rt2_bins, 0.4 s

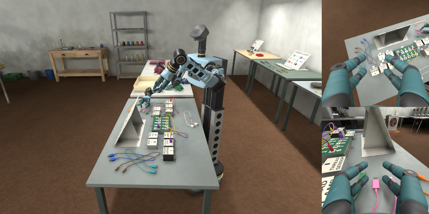R 471 -338 72, 56 75 -34, 80 -60 -1, 31, tips 19 -24 131, 19 24 131, -19 24 131, -19 -24 131. L 575 361 504, 39 -40 -83, -71 -70 0, 40, tips 19 28 131, 19 -28 131, -19 -28 131, -19 28 131. Base. Camera 977 1372 888, -34 -84 -43, -92 38 -2

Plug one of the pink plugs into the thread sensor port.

0 128 127 95 126 128 132 183 128 128 128 128 128 128 128 128 128 128 128 128 128 128 128 128 128 128 163 128 128 128 128 128 128 128 128 128 128 128 128 128 128 128
